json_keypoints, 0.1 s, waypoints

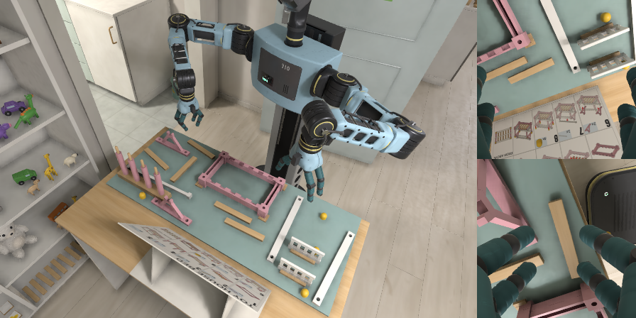R 386 -221 138, 0 -1 -100, -99 17 0, 36, tips 19 -26 131, 19 27 131, -19 27 131, -19 -27 131. L 422 348 322, 0 -1 -100, 15 99 -1, 112, tips 19 66 131, 19 -66 131, -19 -66 131, -19 66 131. Base. Camera 927 570 961, -50 -45 -74, -71 70 5
{"right": {"points": [386.0, -220.3, 258.3, 413.4, -225.9, 138.3, 358.0, -216.6, 138.3], "thumb": [18.6, -25.5, 131.3], "index": [18.6, 26.8, 131.5], "middle": [-18.6, 26.8, 131.5], "ring": [-18.6, -26.9, 131.5]}, "left": {"points": [422.7, 348.6, 441.7, 432.3, 412.8, 321.3, 412.4, 282.6, 322.2], "thumb": [18.6, 66.0, 131.1], "index": [18.6, -66.1, 131.0], "middle": [-18.6, -66.1, 131.0], "ring": [-18.6, 66.0, 131.1]}, "base": [0.0, 0.0, 0.000]}

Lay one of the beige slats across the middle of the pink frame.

{"right": {"points": [377.4, -193.9, 203.6, 401.2, -192.2, 83.7, 354.7, -196.1, 83.5], "thumb": [18.6, -18.5, 129.8], "index": [18.6, 18.5, 129.5], "middle": [-18.6, 18.5, 129.5], "ring": [-18.6, -18.6, 129.4]}, "left": {"points": [422.0, 356.6, 438.3, 432.6, 421.6, 318.3, 413.3, 291.3, 318.4], "thumb": [18.6, 66.1, 131.0], "ring": [-18.6, 66.1, 131.0]}, "base": [0.3, -0.6, -0.001]}
